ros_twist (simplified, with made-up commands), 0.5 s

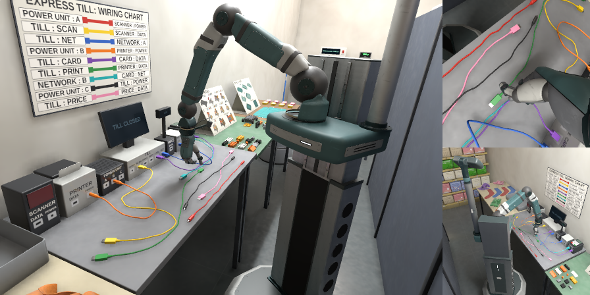R 268 -377 861, -49 -35 -80, 65 47 -60, 0, tips 54 53 114, 21 46 120, 5 37 70. Base. Camera 757 590 1343, -51 -78 -36, -85 53 5

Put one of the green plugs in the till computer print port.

twist: {linear: {x: -0.036, y: -0.032, z: -0.073}, angular: {x: 0.00, y: 0.01, z: -0.24}}
gripper: {position: 0.000}
thumb: {thumb_x: 0.000, thumb_y: 0.000, thumb_z: 0.000}
index: {index_x: 0.000, index_y: 0.000, index_z: 0.000}
middle: {middle_x: 0.000, middle_y: 0.000, middle_z: 0.000}
cmd_vel: {linear: {x: 0.000, y: 0.000}, angular: {z: 0.000}}
